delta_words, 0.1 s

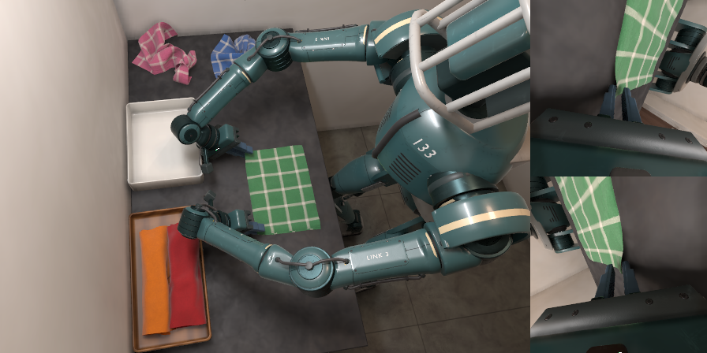R 6 1041 554, 73 67 8, -67 74 -10, 15. L 42 1041 324, 73 67 15, 66 -74 11, 13. Camera 1063, 5 91 42, 100 -6 0

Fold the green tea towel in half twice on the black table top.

R left 1 up 2 tipleft 1 L left 1 up 2 tipleft 1 open 3
